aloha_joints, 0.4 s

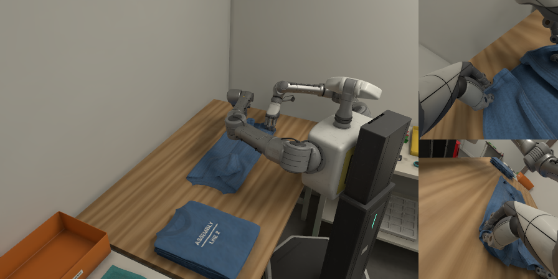R joints 60 64 -53 100 120 -77 -67, 577 -232 16, -1 5 -100, -36 93 5, 0, tips 18 45 132, 24 61 134, 6 62 133, -11 61 131. L joints 83 11 -66 56 83 -57 -7, 752 -154 16, -2 4 -100, -42 91 5, 3, tips 18 -45 131, 25 -64 135, 6 -64 135, -11 -61 131. Torso joints 556. Base. Camera -542 1205 1073, 64 -55 -54, -65 -76 -1
[1.452, 0.194, -1.158, 0.970, 1.452, -0.993, -0.131, 0.03, 0.018, -0.045, 0.131, 0.025, -0.064, 0.135, 0.006, -0.064, 0.135, -0.011, -0.061, 0.131, 1.047, 1.108, -0.923, 1.753, 2.094, -1.349, -1.167, 0.00, 0.018, 0.045, 0.132, 0.024, 0.061, 0.134, 0.006, 0.062, 0.133, -0.011, 0.061, 0.131, 0.556, 0.000, 0.000, 0.000]

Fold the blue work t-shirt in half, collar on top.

[1.448, 0.196, -1.160, 0.969, 1.453, -0.998, -0.135, 0.00, 0.019, -0.058, 0.127, 0.023, -0.053, 0.131, 0.006, -0.059, 0.133, -0.011, -0.060, 0.131, 1.044, 1.104, -0.928, 1.754, 2.090, -1.347, -1.165, 0.00, 0.019, 0.060, 0.127, 0.023, 0.052, 0.131, 0.006, 0.058, 0.132, -0.011, 0.058, 0.131, 0.556, 0.000, 0.000, 0.001]
